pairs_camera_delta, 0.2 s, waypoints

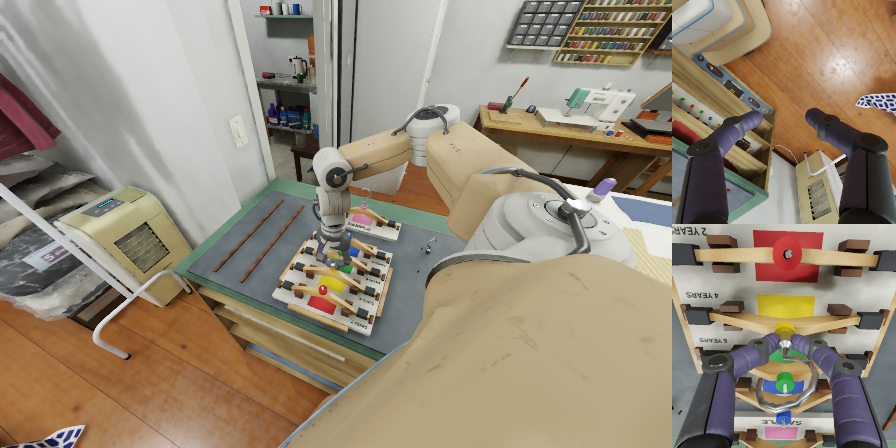R -7 119 652, 0 73 68, -92 -27 28, 6, tips 0 -10 145, 0 12 146. L -434 327 263, 0 73 68, -91 29 -31, 41, tips 0 29 146, 0 -29 146. Base. Head -48 43. Camera 648, 0 -73 -68

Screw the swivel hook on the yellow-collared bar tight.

R: position x=+0 y=+0 z=+0 rotation rx=-0.1 ry=+17.5 rz=+16.3 grip=-6 thumb thumb_x=+0 thumb_y=+30 thumb_z=-20 index index_x=+0 index_y=-44 index_z=-32 | L: position x=+0 y=+0 z=+0 rotation rx=+0.2 ry=+0.2 rz=-0.2 index index_x=+0 index_y=-1 index_z=+0 | base forward=+0 left=+0 turn_left=+0.0
